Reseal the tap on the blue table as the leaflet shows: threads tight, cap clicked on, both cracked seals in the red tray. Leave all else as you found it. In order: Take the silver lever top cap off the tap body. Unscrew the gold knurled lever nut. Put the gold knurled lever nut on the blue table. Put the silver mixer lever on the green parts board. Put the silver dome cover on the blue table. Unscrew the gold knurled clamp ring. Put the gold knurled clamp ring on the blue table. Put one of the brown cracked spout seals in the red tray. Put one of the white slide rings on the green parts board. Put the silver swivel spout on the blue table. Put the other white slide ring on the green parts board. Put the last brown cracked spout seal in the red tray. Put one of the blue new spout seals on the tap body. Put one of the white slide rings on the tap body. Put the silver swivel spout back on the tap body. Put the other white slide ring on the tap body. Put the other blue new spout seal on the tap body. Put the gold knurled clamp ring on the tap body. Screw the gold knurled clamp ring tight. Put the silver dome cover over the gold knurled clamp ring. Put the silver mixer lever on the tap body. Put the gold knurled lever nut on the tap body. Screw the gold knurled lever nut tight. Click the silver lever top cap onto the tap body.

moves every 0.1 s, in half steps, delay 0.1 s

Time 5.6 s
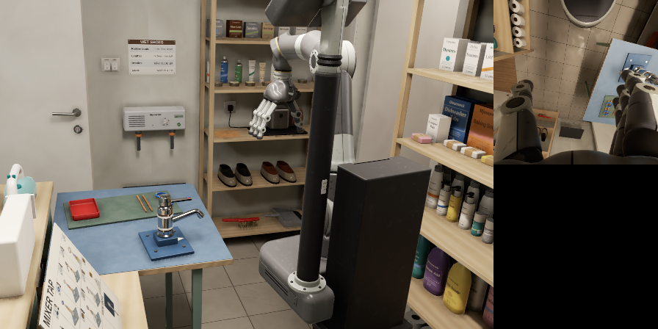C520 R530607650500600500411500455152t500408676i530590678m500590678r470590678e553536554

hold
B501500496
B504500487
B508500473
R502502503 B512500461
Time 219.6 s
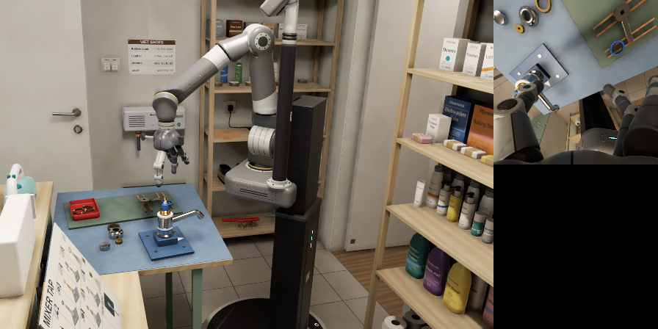C520 R430659665501600500528500596109t500429676i530624657m500562678r470625657e509534685

R486568588503530501500t500508499m500488500
R486572586503526501500t500509500m500488500
R486572586503526501500t500509500m500489500
R487572583503526501500t500510500m500495500
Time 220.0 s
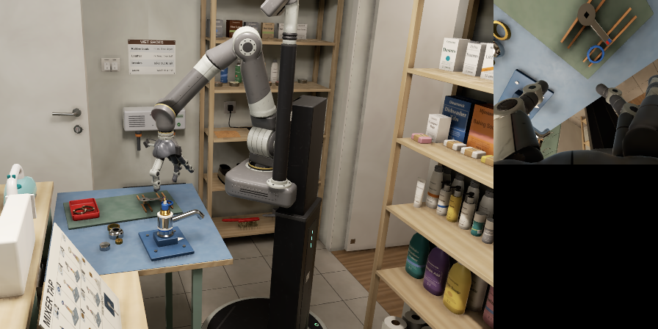C520 R426675685501600501550498587087t500437676i530624657m500547678r470625657e499537676

R487564574501524502500t500510500m500496500
R490548556501518502500t500509500
R495530535501510502500t500511500
R499514514501504502500t500501500i500499501m500495500r500499501
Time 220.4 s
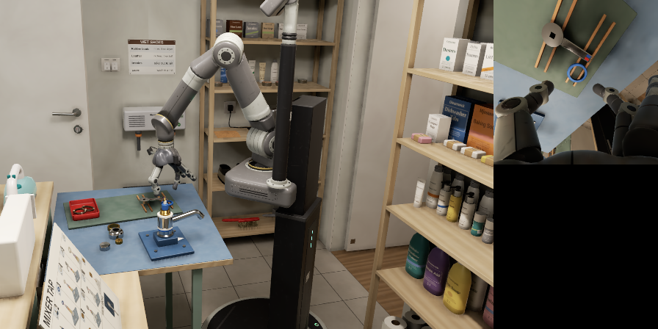C520 R424687700502600501563498577071t500448676i530624657m500543678r470625657e483544671

Rt500501500i500501500m500499500r500499500
Rt500501500
R500500500500500500500t500505499i500498502m500496499r500499501
Rt500505500i500499501m500501500r500503497
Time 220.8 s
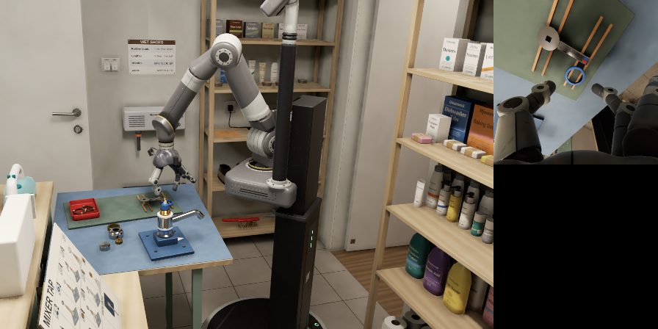C520 R424688701501600501564498577067t500451676i530625657m500541678r470620661e481545671

Rt500501500m500499500
R498510501t500502500m500503500r500504496
R498536501i500501499r500503497
R497556499t500502500m500502500
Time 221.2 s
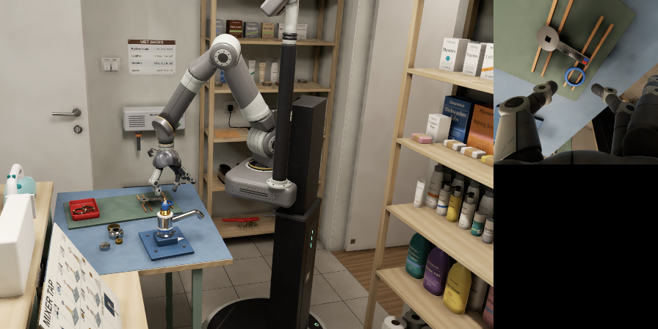C520 R424690701501600501564498577063t500454676i530624657m500541678r470620661e480545671

R500558500
R501546502r500503497
R501522502
R500504500r500503497
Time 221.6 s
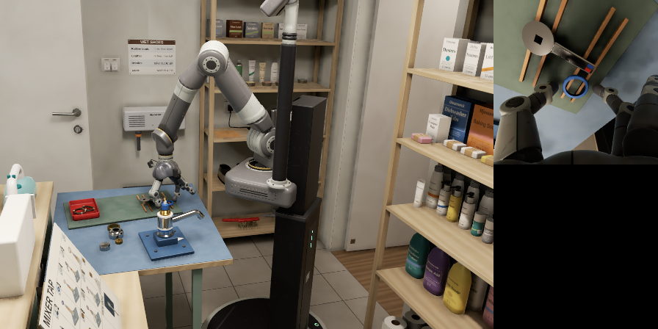C520 R423702701502600501564498577063t500456676i530623658m500542678r470619662e470551670

Rr500503497
Rt500505500m500495500r500506494
hold
Rm500495500
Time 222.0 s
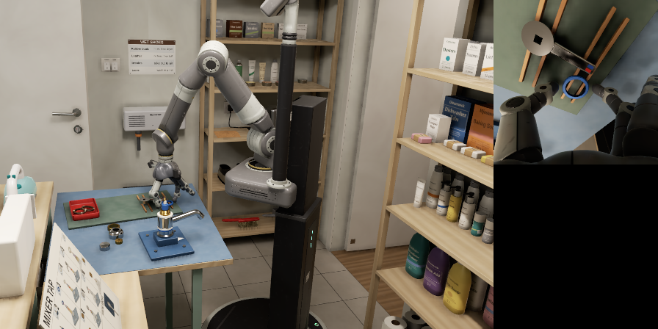C520 R423702701501600501564498577060t500457676i530623658m500540678r470618663e470551670

Rt500505500m500495500
Rt500505500m500495500
Rt500505500m500495500
Rt500505500m500495500
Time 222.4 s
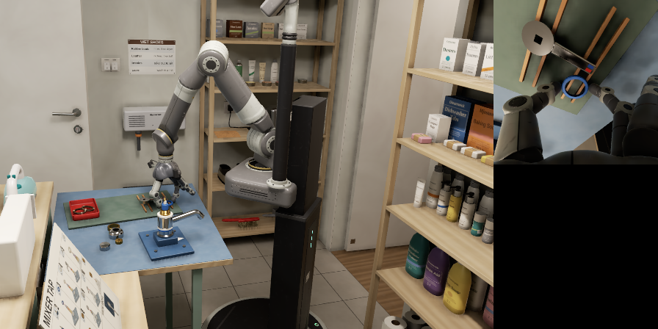C520 R423702701501600501564498577049t500461676i530623658m500534678r470619662e470551670

Rt500501500m500499500
Rt500504499i500499501m500494499r500504497
Ri500496504r500501500
Rt500505499i500494505m500493498r500498502
Ri500493505r500495504
